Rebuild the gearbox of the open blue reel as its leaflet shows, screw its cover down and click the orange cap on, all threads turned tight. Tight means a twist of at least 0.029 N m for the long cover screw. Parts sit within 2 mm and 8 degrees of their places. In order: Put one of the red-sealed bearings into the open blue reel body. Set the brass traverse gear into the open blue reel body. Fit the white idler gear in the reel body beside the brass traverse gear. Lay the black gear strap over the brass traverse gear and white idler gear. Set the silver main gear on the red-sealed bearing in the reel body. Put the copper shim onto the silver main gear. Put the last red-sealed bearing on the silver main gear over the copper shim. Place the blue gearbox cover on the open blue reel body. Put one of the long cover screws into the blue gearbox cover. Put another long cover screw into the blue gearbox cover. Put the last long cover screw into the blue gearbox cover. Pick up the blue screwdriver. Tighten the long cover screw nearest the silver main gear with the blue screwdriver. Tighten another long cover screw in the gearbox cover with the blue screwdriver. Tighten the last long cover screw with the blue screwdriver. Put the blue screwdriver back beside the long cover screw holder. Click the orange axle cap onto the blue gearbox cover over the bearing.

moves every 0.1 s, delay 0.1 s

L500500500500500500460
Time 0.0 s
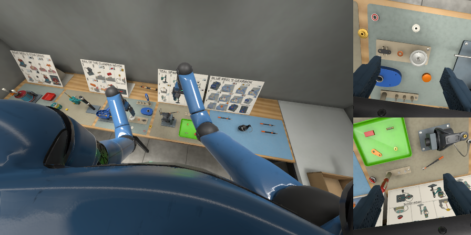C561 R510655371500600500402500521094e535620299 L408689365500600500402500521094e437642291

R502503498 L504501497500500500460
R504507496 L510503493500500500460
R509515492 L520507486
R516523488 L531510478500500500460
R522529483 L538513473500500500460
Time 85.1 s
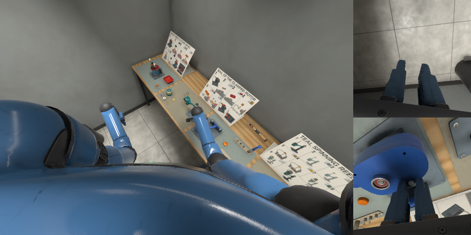C561 R554709353536593510474500596014e549642270 L398701347500600500405500469023e439646278

R506483497500504500505
R519479492500510500500
R532479486500516500500
R540482482500518500500
R543487481500518500500
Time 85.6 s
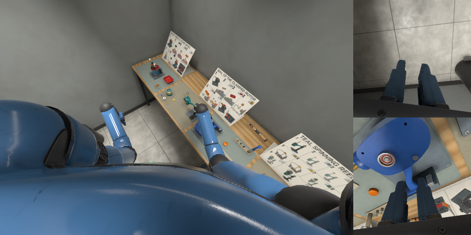C561 R562700349537593504488500599019e552643268 L398701347500600500405500469023e439646278

R544492480500518500500
R544496480500519499500
R544500480499519499500
R544503481499518500500
R543507481500518500500
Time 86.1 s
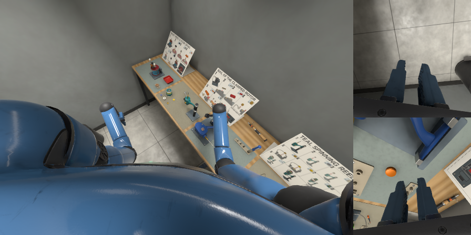C561 R586696339536593491524500597019e558645264 L398701347500600500405500469023e439646278

R542510480500519499500
R541513480500519499500
R541515481500518500500
R540518481500518500500
R538519482500518499500
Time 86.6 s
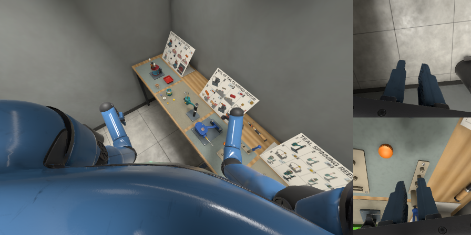C561 R610703328530593479557500582019e566644265 L398701347500600500405500469023e439646278

R536521483500517499500
R532522485500516499500
R522520489500513500500
R512514494500508500500
R505507497500504500500
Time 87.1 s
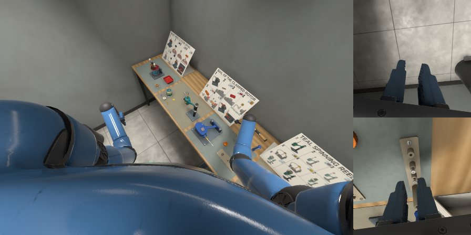C561 R627715319522593470580500561019e575641269 L398701347500600500405500469023e439646278

hold
hold
hold
hold
R502504499
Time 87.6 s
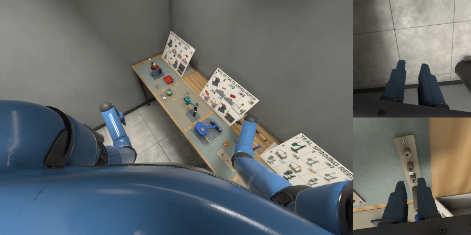C561 R629716318521593469582500558019e577640270 L398701347500600500405500469023e439646278

R503509497
R502512497
R501513499
R500511500
R500508499
